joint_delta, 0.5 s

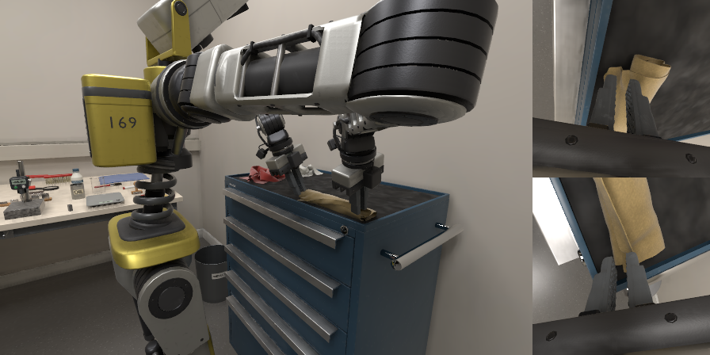R joints 75 85 -85 133 -109 61 -37, 376 -283 432, 37 17 -91, 93 -6 37, 12. L joints 119 -7 -122 110 -101 49 34, 368 -84 432, 38 -16 -91, 93 7 37, 12. Torso joints 484. Base. Camera -117 -626 614, 55 81 -20, 83 -56 0

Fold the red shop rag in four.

R493519498524490495508500 L502493506518489508528500 B500500500
